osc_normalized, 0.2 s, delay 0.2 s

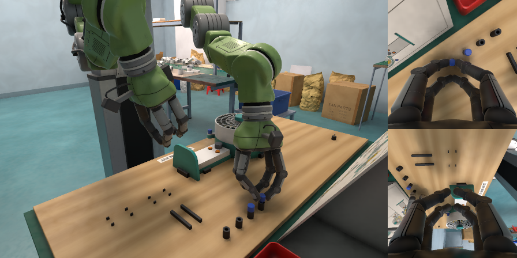R 467 -204 153, -1 34 -94, -100 0 0, 3, tips 18 -10 146, 18 10 147, -18 10 146, -18 -10 146. L 622 -96 42, 21 -14 -97, -56 -83 0, 6, tips 19 11 146, 18 -12 146, -18 -4 145, -18 5 145. Base. Camera 853 -475 351, -70 61 -37, 67 75 -2

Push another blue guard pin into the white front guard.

[0.000, 0.000, 0.000, 0.000, 0.000, 0.000, 0.95, 0.000, 0.000, 0.000, 0.000, 0.000, 0.000, 0.000, 0.000, 0.000, 0.000, 0.000, 0.000, -0.084, 0.076, 0.245, 0.000, 0.000, 0.000, 1.00, 0.000, 0.000, 0.000, 0.000, 0.000, 0.000, 0.000, 0.000, 0.000, 0.000, 0.000, 0.000, 0.000, 0.000, 0.000]
